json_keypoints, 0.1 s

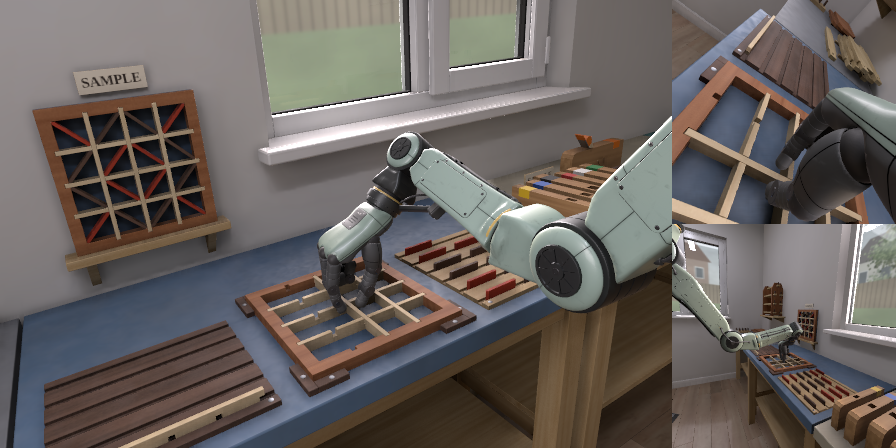R 585 -284 26, 6 3 -100, 72 69 7, 6, tips 19 38 149, 21 75 150, 8 52 82, -14 48 75. Base. Camera 319 378 449, 36 -86 -37, -93 -36 -9
{"arm": {"points": [578.3, -287.8, 145.5, 576.0, -292.6, 24.9, 595.0, -274.6, 26.7], "thumb": [19.0, 38.1, 148.5], "index": [20.8, 74.5, 150.4], "middle": [8.1, 52.4, 81.6], "ring": [-13.5, 48.4, 75.1]}, "base": [0.0, 0.0, 0.000]}

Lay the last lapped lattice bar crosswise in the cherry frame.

{"arm": {"points": [578.5, -286.3, 160.3, 577.2, -290.1, 39.7, 595.6, -273.0, 41.6], "thumb": [19.9, 39.1, 148.5], "index": [20.7, 74.1, 150.5], "middle": [8.1, 52.4, 87.6], "ring": [-13.5, 48.4, 78.6]}}
